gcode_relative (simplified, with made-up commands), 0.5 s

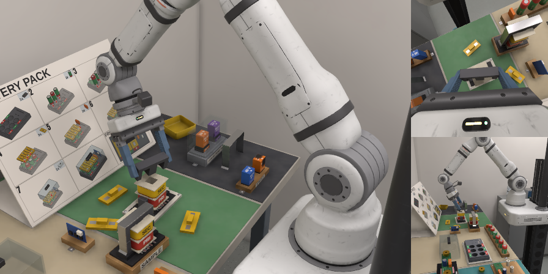R 486 20 113, -48 12 -87, 25 97 -1, 80. Base. Camera -185 771 820, 48 -69 -54, -81 -58 2

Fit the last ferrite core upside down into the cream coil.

G91 G1 X1.0 Y0.6 Z-5.6 A2.9 B11.1 C14.9 S69.8
